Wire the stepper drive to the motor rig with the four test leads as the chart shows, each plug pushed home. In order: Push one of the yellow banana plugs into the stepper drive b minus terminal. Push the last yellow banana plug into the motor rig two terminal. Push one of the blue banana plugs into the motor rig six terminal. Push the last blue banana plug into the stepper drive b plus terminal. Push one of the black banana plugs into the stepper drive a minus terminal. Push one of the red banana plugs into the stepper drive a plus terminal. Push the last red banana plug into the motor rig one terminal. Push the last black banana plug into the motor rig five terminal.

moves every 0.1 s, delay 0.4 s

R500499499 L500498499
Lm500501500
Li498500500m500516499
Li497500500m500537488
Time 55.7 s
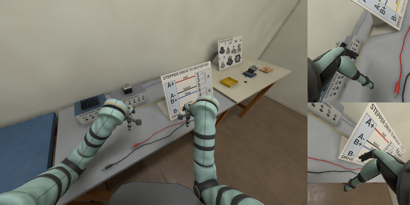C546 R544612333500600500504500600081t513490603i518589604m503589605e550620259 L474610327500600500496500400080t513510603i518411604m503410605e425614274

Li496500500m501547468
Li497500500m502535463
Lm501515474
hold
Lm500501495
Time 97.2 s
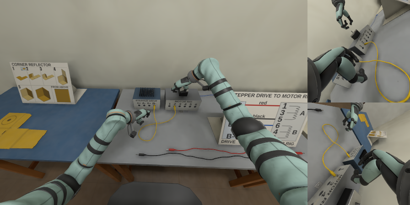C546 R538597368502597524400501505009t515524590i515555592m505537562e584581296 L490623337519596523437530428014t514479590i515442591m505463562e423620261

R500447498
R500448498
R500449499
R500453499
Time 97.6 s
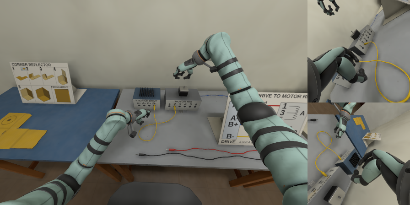C546 R538574368502597524400500505009t515524590i515555592m505537562e584566301 L490623337519596523437530428014t514479590i515442591m505463562e423620261

R499464498
R499475498500500500500
R500486499
hold
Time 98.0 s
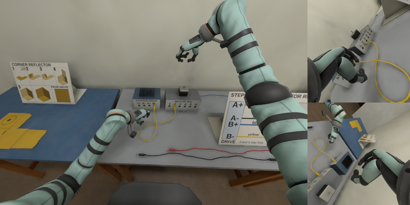C546 R538551368501597524400500505009t515524590i515555592m505537562e582549304 L490623336519596523437530428014t514479590i515442591m505463562e423620261

hold
hold
hold
hold
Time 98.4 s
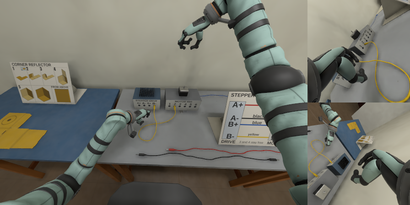C546 R538540368501597523400500504009t515524590i515555592m505537562e579539305 L490623337519596523437530428014t514479590i515442591m505463562e424620261

R500499497
hold
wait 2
B499498502
B498491507
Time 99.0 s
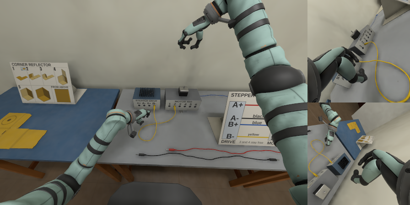C546 R538540368501597524400500505009t515524590i515555592m505537562e580539304 L490623336519596523437530428014t514479590i515442591m505463562e423620261

B496481514
B493471521
B491461528
B490453533
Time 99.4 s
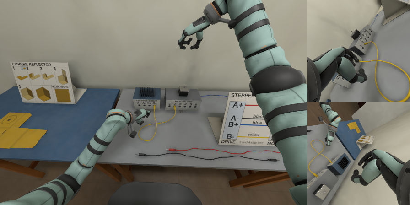C546 R538540368501597524400500505009t515524590i515555592m505537562e580539304 L490623336519596523437530428014t514479590i515442591m505463562e424620261

B488447538
B487442542
B487438545
B487435547
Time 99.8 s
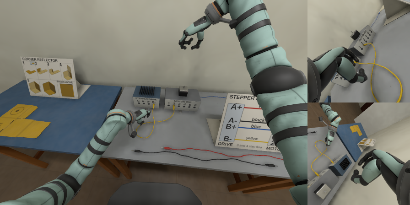C546 R539540368502597524400501505009t515524590i515555592m505537562e580540304 L491623336519595523437530428014t514479590i515442591m505463562e423620263

B487435547
B487436546
B487438544
B487443541
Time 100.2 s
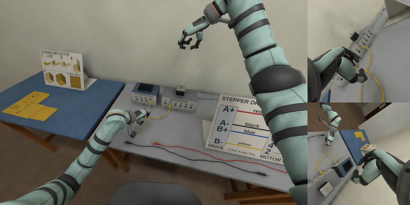C546 R538540368502597524400501504009t515524590i515555592m505537562e578539304 L490623337519595523437530428014t514479590i515442591m505463562e421620264

B489449537
B491457531
B492465525
B494475519
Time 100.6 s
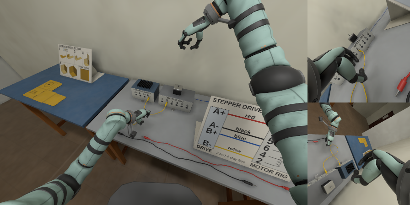C546 R538540368501597524400500504009t515524590i515555592m505537562e577539305 L490623337519596523437530428014t514479590i515442591m505463562e420620264

B496485512
B498493505
B496494504
B491489510
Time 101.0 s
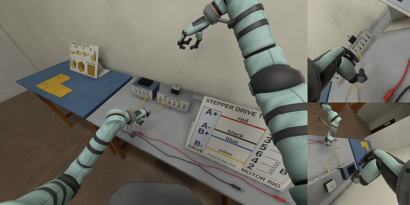C546 R538540368501597524400500504009t515524590i515555592m505537562e577539305 L489623337519596523437529428014t514479590i515442591m505463562e421620262

L502497497500500500500 B484480518
B478472526
B473465532
B468459537
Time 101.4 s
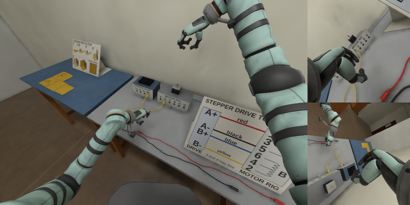C546 R538540368502597523400500504009t515524590i515555592m505537562e580539304 L490623336519596522438530428014t514479590i515442591m505463562e423620260

B465454541
B462450544
B461448547
B460447548
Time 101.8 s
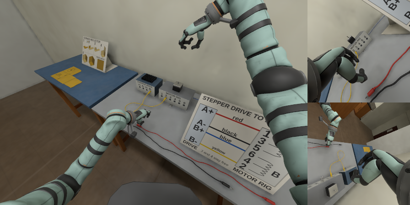C546 R539540368501597524400500505009t515524590i515555592m505537562e580540305 L491622336519596522437530428014t514479590i515442591m505463562e423620264

B460447547
B462449544
B465453542
B468458538
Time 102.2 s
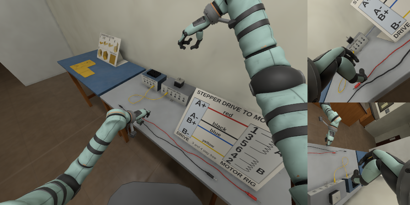C546 R538540368502597524400501505009t515524590i515555592m505537562e579539305 L490622336519596522438530428014t514479590i515442591m505463562e422620265

L498500502 B472463533
B477470527
B482478520
B489486513
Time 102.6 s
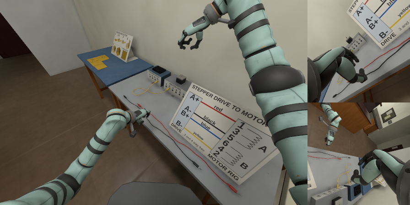C546 R538540369501597524400500504009t515524590i515555592m505537562e578539307 L490622337519596523437529428014t514479590i515442591m505463562e421620266

B495494506
hold
hold
hold
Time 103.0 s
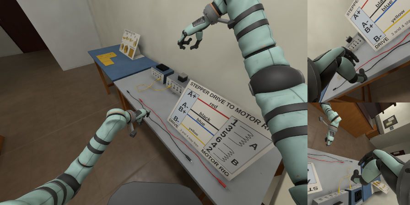C546 R538540369501597524400500504009t515524590i515555592m505537562e578539306 L490622337519596522437529428014t514479590i515442591m505463562e422620263

hold
hold
hold
hold
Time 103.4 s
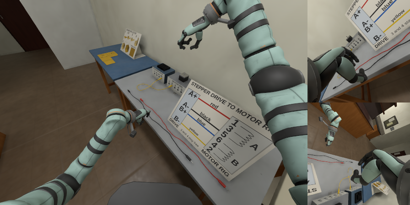C546 R538540368502597523400501505009t515524590i515555592m505537562e580539304 L490623337519596522438529428014t514479590i515442591m505463562e424619261

hold
R508501496500504500500
R518504492500509501500t500499500
R529507488499513502500
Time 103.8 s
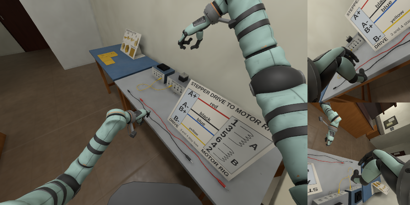C546 R538540368501597524400500505009t515524590i515555592m505537562e579540305 L490622337519596522437529428014t514479590i515442591m505463562e423620261

R536508486499516502500i500501500
R539509485499518502500
R539510485499518503500t500499500
R538510485499518503500
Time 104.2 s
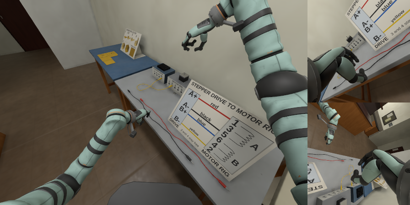C546 R544542366503597523401499514009t515524590i515555592m505537562e585542303 L490623336519596522438530428014t514479590i515442591m505463562e424620261

R538510485499518502500t500499500
R538510486498518502500e527513477
R538509486498518502500t500499500i500501499e524513476
R538510486499518502500
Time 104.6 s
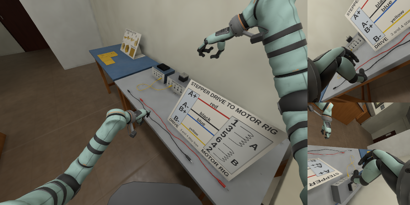C546 R561547360505597522408496540011t515523590i515556592m505537562e601551295 L490622337519596522437529428014t514479590i515442591m505463562e423620261

R537509485499518502500t500499500i500501500
R538510485498518502500
R538510485499518502500t499499500i499501500
R537509486499518502500
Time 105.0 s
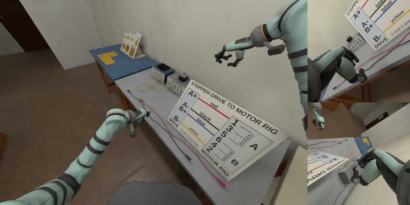C546 R578552354507598519423494564012t515522590i515557591m505537562e615556284 L490622337519596522437530428014t514479590i515442591m505463562e423620261

R537509486499519502500i500501500e514504474
R538509486499519502500t500499500e513504473
R538510485499518501500e512502473
R537510485499518501500e510502475
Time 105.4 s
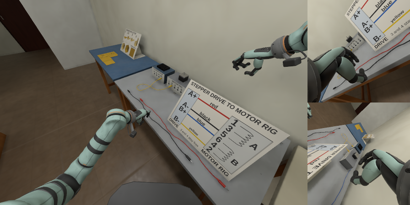C546 R595557348508598515444492583013t514522590i514558591m505537562e625559271 L490623337519596522437529428014t514479590i515442591m505463562e423620261

R537509485499519502500e508502477
R538509486499519502500
R538509486499518502500
R537510486499518502500
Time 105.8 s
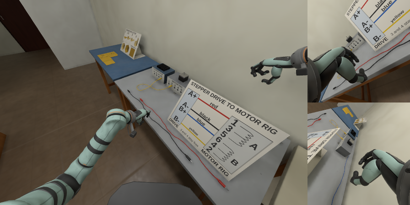C546 R613562342509599512470492595014t514521590i514558591m505537562e631560258 L490623337519596522437529428014t514479590i515442591m505463562e423620261

R537510485498518501500
R538509485499519501500e503501486
R538509486499519502500e501505489
R538510486499518502500
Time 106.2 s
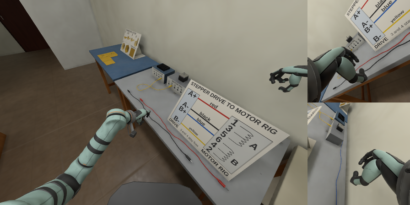C546 R628566337507599509495492600014t514521590i514558591m505537562e635561248 L490623337519596522437529428014t514479590i515442591m505463562e423620262

R537510485499518501500
R537511485499519501500
R536511486499519502500
R530516489499519502500
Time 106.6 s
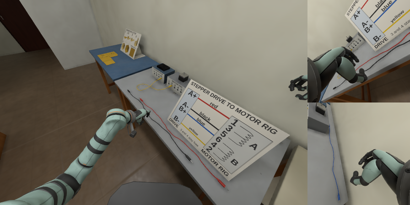C546 R647572330505600505527494596014t514521590i514558591m505537562e636562241 L490623337519596522437529428014t514479590i515442591m505463562e423620262

R522522491499519501500
R512529495499518501500
R504532498499516502500
R500526499499512501500e497514503
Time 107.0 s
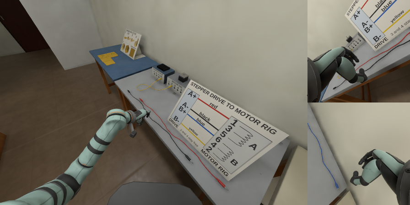C546 R664578324503600502553497585014t514521590i514558591m505537562e636563237 L490623337519596522437529428014t514479590i515442591m505463562e423620262

R499517499500508500500
R499508499500505500500
hold
hold
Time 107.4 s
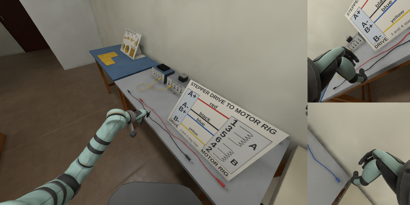C546 R669591323500600500573500569014t514521590i514558591m505537562e636566236 L490623337519596522437529428014t514479590i515442591m505463562e423620262

hold
hold
R498498499
hold
R498497499
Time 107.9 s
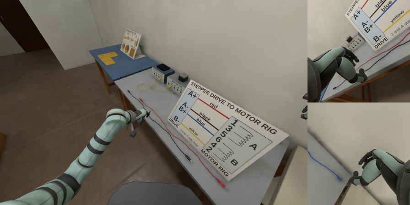C546 R669594323500600500577500564014t514521590i514558591m505537562e635569237 L490623337519596522437529428014t514479590i515442591m505463562e423620262

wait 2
R499498499
R500500499
R502507497
R505517495500501500500
R509527493
R512535492500502500500
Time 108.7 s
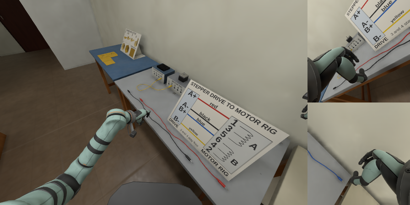C546 R668594323500600500577500564014t514521590i514558591m505537562e635569237 L490623337519596522437529428014t514479590i515442591m505463562e423620262

R514540492
R514542491500502500500
R514542491501502499500
R513541491501502499500
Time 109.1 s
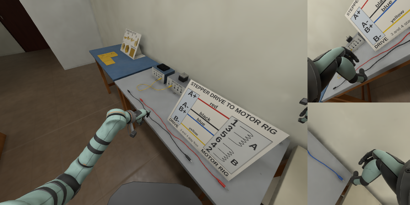C546 R671602321500600500577500563014t514521590i514558591m505537562e634572236 L490623337519596522437529428014t514479590i515442591m505463562e423620262

R511539492
R508536494500502499500
R504527496
R500518499
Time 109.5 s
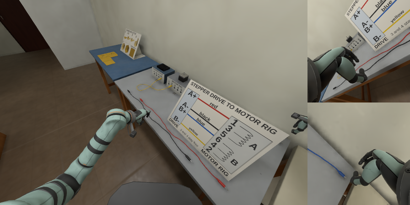C546 R678621318499600500579501561014t514521590i514558591m505537562e632581234 L490623337519596522437529428014t514479590i515442591m505463562e423620262

R498508500
hold
hold
hold
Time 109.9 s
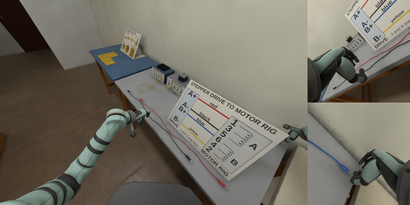C546 R682636316500600500581501559014t514521590i514558591m505537562e629587236 L490623337519596522437529428014t514479590i515442591m505463562e423620262

R495503505
R490510510
R489512510
R491512507501500500500
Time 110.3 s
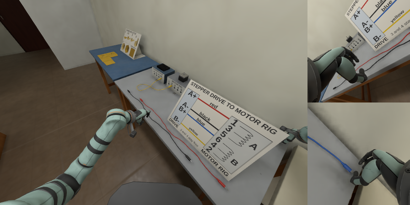C546 R682640316500600500581500559014t514521590i514558591m505537562e628588236 L490623337519596522437529428014t514479590i515442591m505463562e423620262

R495512503
R498510501
R499505499500500500500
hold
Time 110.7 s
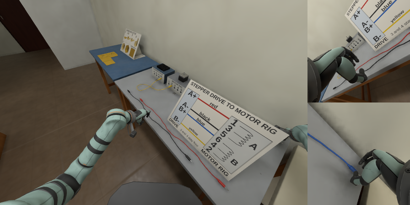C546 R679644319500600500581500559014t514521590i514558591m505537562e626590240 L490623337519596522438529428014t514479590i515442591m505463562e423620262

hold
hold
R499499499
hold
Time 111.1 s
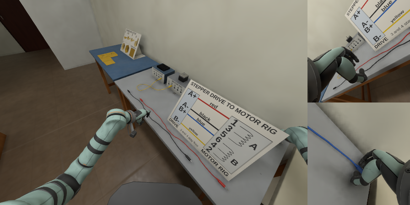C546 R678649320500600500581500559014t514521590i514558591m505537562e625592241 L490623337519596522437529428014t514479590i515442591m505463562e423620262

R499499499
hold
hold
Rt501505500i500495500
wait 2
Rt500502500i500496500
Ri501496501
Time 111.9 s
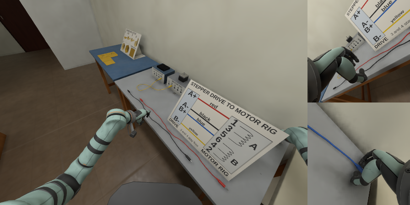C546 R678650320500600500581500559014t514521590i514558591m505537562e625593242 L490623337519596522438529428014t514479590i515442591m505463562e423620262

Rt500502500i501496501
Rt500502500i500496500
Rt500503500i500495500
Rt500499500i499500500
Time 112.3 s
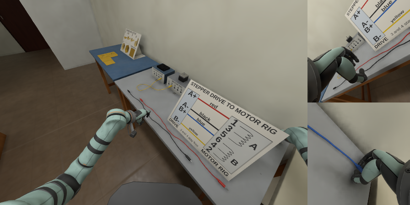C546 R678650320500600500581500559007t515525590i515553591m505537562e625593241 L490623337519596522437529428014t514479590i515442591m505463562e423620262

Rt500502498i500497498m500500499
Rt501506497i501494497m500500497
Rt501508496i502493496
Rm500500497
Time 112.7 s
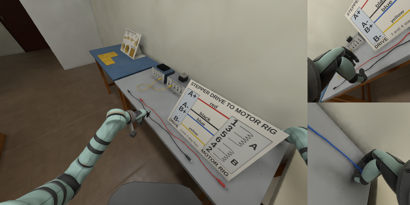C546 R678650320500600500581500559003t515527591i515549591m505537562e625593242 L490623337519596522438529428014t514479590i515442591m505463562e423620262

R499492499t501509497i501492497m500500497
R499482499
R498474495500498500500m500500497
R498469488500495500500i502492495
